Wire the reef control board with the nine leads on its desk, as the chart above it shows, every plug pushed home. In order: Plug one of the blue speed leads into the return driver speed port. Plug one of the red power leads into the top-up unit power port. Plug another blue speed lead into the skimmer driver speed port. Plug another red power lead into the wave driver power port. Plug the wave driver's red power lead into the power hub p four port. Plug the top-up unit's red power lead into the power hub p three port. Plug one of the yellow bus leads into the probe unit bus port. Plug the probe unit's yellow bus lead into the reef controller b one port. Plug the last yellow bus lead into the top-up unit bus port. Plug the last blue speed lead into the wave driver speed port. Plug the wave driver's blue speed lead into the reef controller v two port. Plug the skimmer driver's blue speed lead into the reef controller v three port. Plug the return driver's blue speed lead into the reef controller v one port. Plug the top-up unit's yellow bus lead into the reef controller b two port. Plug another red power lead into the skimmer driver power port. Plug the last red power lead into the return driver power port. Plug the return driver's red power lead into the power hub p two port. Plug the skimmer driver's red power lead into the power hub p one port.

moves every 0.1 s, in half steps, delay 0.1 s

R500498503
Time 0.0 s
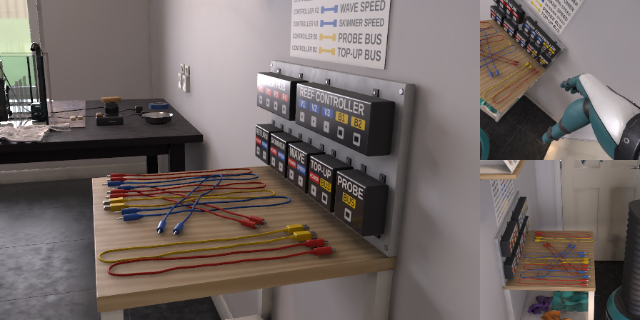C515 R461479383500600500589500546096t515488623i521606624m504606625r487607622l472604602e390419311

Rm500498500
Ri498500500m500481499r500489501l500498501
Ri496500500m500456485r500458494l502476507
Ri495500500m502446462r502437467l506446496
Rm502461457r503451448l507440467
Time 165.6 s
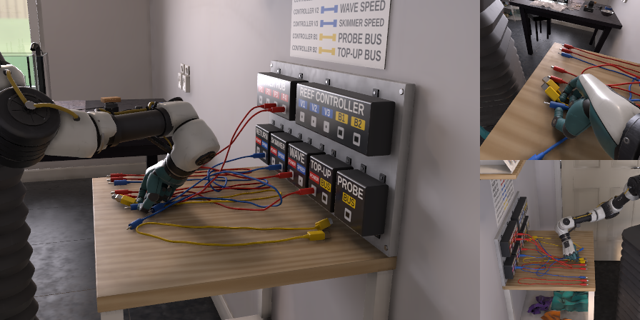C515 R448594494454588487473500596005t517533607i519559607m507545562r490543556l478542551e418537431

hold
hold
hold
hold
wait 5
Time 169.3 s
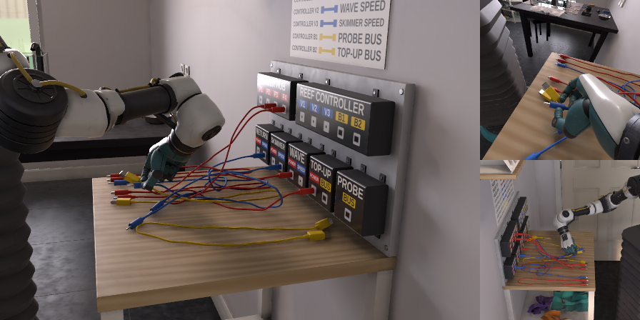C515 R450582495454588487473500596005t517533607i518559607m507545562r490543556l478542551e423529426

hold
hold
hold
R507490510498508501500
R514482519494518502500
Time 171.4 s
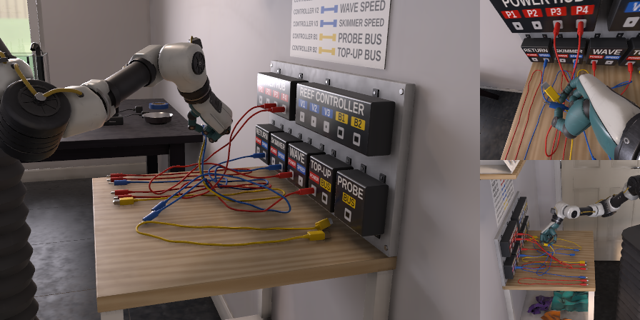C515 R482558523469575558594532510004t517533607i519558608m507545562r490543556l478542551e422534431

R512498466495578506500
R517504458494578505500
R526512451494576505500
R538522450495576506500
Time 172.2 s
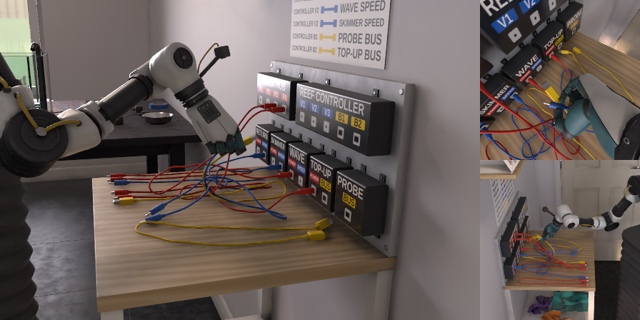C515 R500563505527578556553536423004t517533607i519558608m507545562r490543556l478542551e414547448

R563532471495550506500
R560530476494542505500
R561544485495534504500
R564558496497524502500
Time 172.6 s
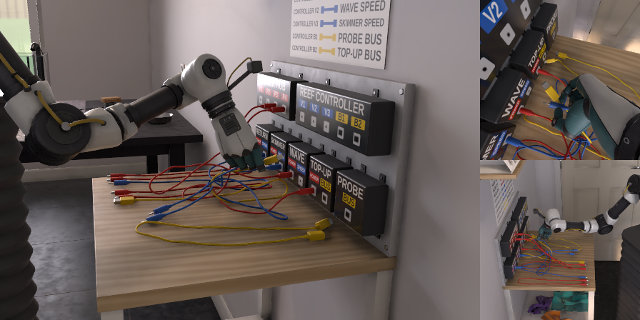C515 R514571499540581542524535409004t517533607i519558608m507545562r490543556l478542551e420546461

R552558504497514502500
R536544508
R516522505
hold
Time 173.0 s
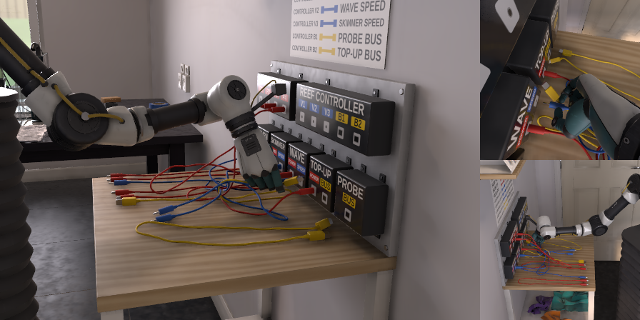C515 R523581499542582537515534407004t517533607i519558608m507545562r490543556l478542551e425542473

R497496500
hold
hold
hold
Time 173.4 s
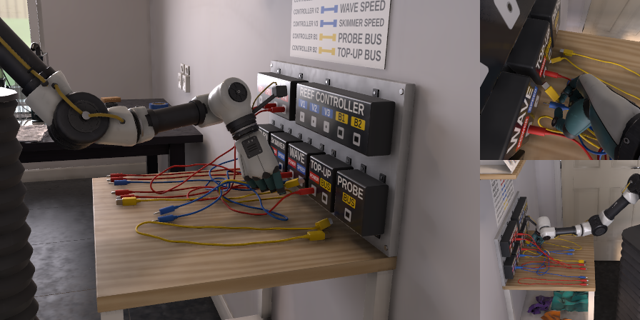C515 R524582499543582537515534407004t517533607i519558608m507545562r490543556l478542551e425542473

R504498502
R511498505
R514498505
R514496505
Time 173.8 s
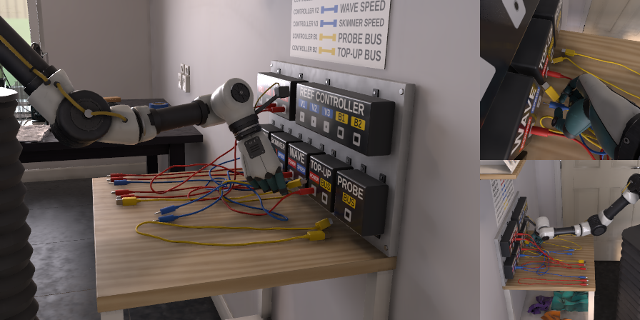C515 R526582500543582537515534407004t517533607i519558608m507545562r490543556l478542551e426541475

R508492504
R507488502
R506486501i503485491
R507488500
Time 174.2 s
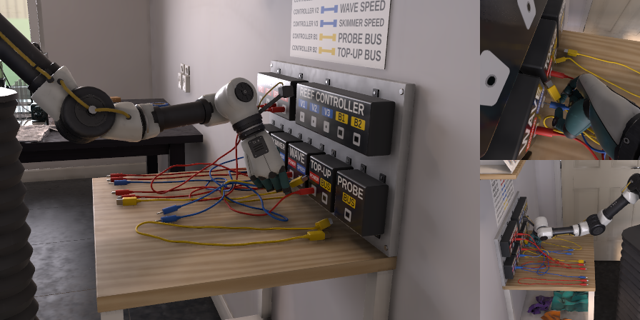C515 R527582501542583537515534407004t516533607i518558608m507545562r490543556l478542551e427540477

R507492500502500499500
Rt503513494i503487492
hold
Ri503487492
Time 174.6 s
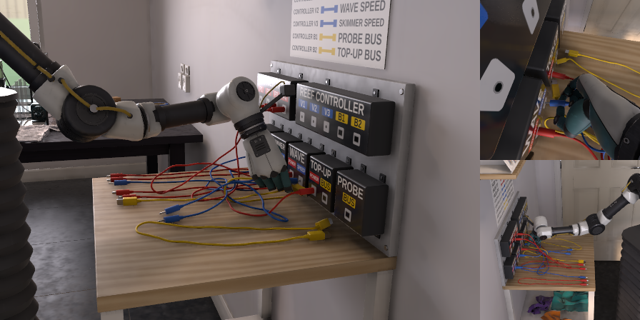C515 R528582501542582538515535407000t516537605i519555607m507546562r490543556l478542551e428539477

Rt504514493
hold
hold
hold
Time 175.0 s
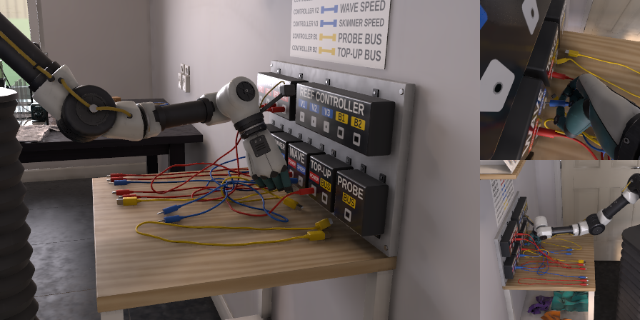C515 R528582500543582538515535407000t516537605i519555608m507546562r490543556l478542551e428539477

R493492498
R485494496
R481500494i503485491
R482506496t503513493i503486492
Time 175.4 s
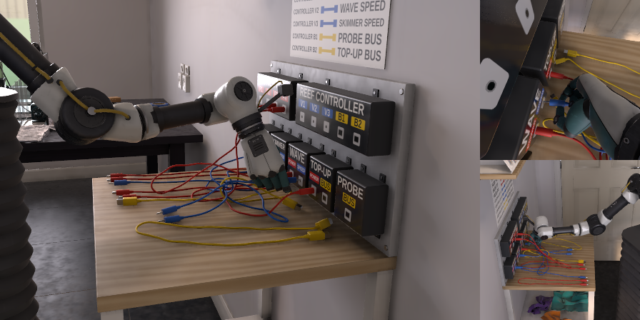C515 R527581500543582538516535407000t517541604i520551605m507546562r490543556l478542551e427540476

R486506498t502509496i502492496
Rt501505498i501495498r500500499
Ri501496498
Ri501495498
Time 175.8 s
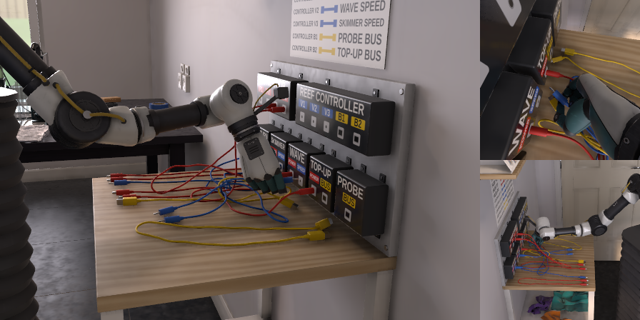C515 R525583500543582538515535407000t517541605i520551606m507545562r490543556l478542551e425542474

Rt501506497i501494497
Rt501508496i501493496
Rt502510494i501491494
Rt502511494i501490494
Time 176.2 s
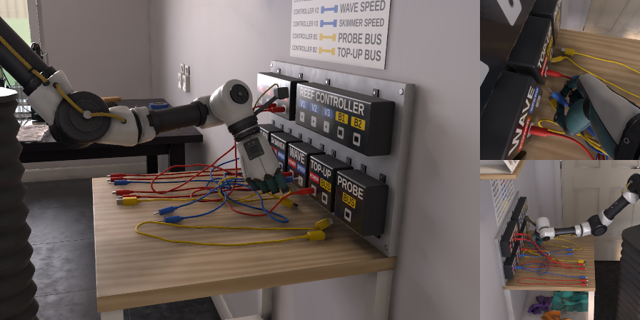C515 R525583500543582538515535407000t517541605i520550607m507545562r490543555l478542551e425542474

Rt502506497i501494497
hold
hold
Rt501508496i500494496
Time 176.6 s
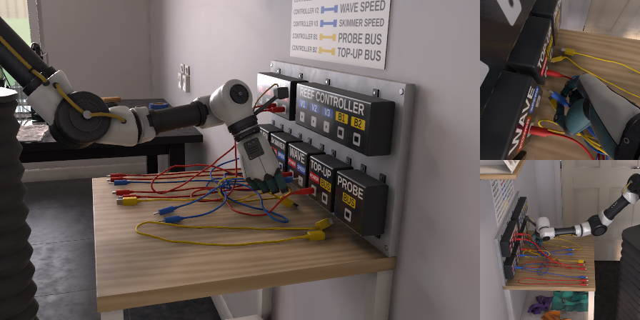C515 R525583500543582538515535407000t517540606i521550607m507545562r490543555l478542551e425542474

R492496499t501509495i500492495
R469494495499498498500t502511494i501491494
R447490492496492498500t502507497i500494497
R430482496489484495500
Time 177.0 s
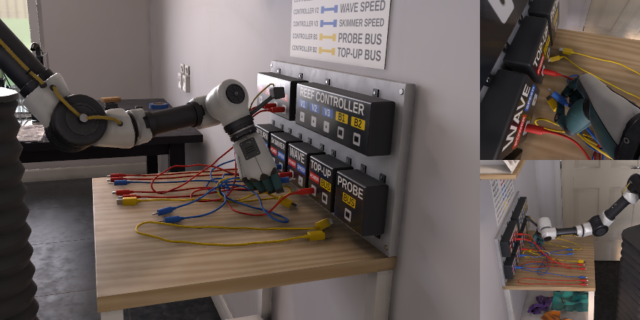C515 R521583499543582538517534407000t516541606i519550607m507545562r490543555l478542551e424543472

R424476504484474492500t502509495i501492495
R415476510480468490500t502510494i500491494
R411480510479464488500t502512493i500490493
R403496509480462490500t503513492i502488492
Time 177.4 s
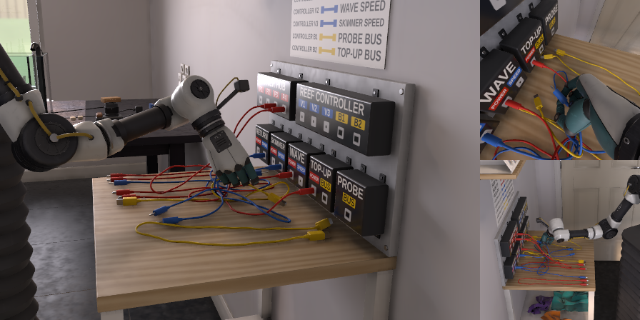C515 R506579500541584536535522409000t517541606i520550607m507545562r490543555l478542551e412551464

R405510505481464491500t503515490i502486490
R438510503488478494500
R477502502i503486490
R500498503500498500500
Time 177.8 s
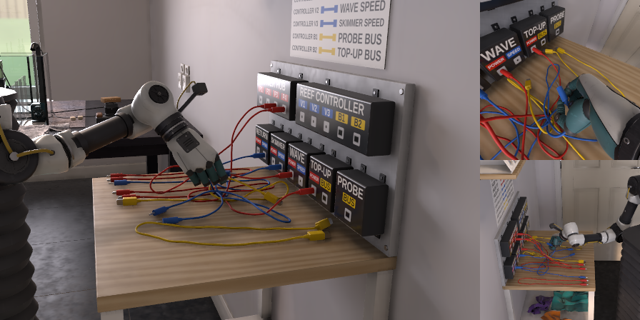C515 R490580501539586535553510416000t516541606i520550607m507545562r490543555l478542551e396557459

R501500502
hold
hold
hold
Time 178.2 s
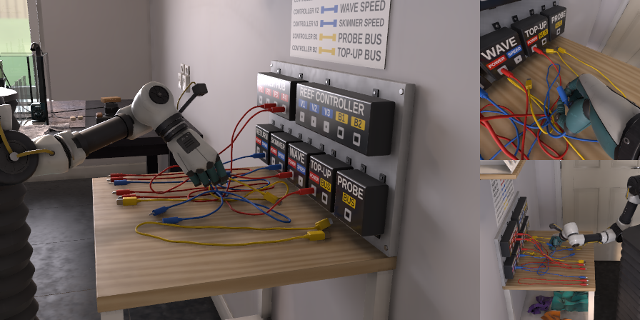C515 R491580501538586535554510416000t516541606i520550607m507545562r490543555l478542551e396557458

hold
hold
hold
hold
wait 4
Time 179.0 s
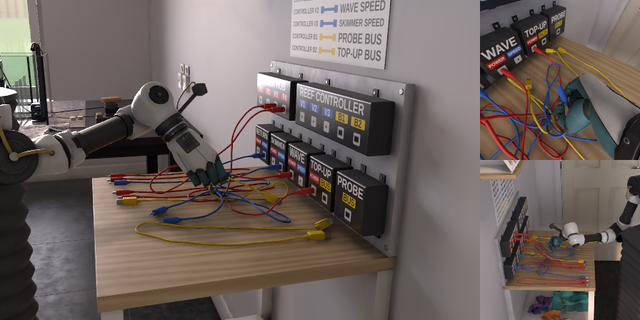C515 R491580501538586535554510416000t516541606i520550607m507545562r490543555l478542551e396557458

hold
hold
hold
hold
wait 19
